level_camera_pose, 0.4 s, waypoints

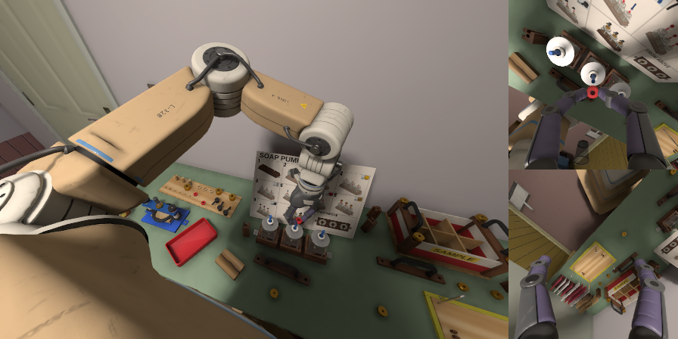R 407 267 -71, 0 100 0, -38 0 92, 126, tips 0 -74 146, 0 74 147. L 134 450 275, 0 100 0, 94 0 33, 14, tips 0 15 146, 0 -16 146. Base. Head 38 42. Camera 623, 0 67 74, 100 0 0
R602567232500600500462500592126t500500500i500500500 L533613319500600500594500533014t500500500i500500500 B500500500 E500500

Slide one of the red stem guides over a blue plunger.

L533616320500600500594500533000t500486494i500521490
